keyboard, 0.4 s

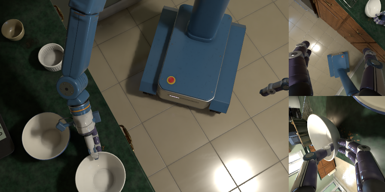R -153 1007 122, 21 64 -74, -17 77 61, 4, tips 0 -11 144, 12 11 146, -12 11 146. L 343 727 194, -32 91 -26, -88 -19 43, 126, tips 0 75 145, 12 -74 147, -12 -74 147. Camera 1068, 0 96 29, 100 0 0

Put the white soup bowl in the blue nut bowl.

R> a2 r8 w1 x4
